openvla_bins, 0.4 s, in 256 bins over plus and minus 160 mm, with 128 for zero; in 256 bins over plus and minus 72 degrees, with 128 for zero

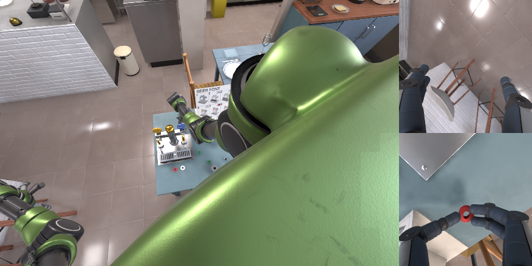R -102 -83 1088, -10 38 92, -91 -40 7, 14, tips 0 -16 129, 12 15 130, -12 15 130. L -782 305 708, -44 24 86, 63 76 12, 126, tips 0 75 145, 12 -74 147, -12 -74 147. Base. Head -48 63. Camera 1756, 0 -45 -89

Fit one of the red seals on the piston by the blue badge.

87 100 71 143 105 103 27 128 128 128 128 128 128 128 128 128 128 128 128 128 128 128 255 128 128 128 128 128 128 128 128 128 128 128 128 128 128
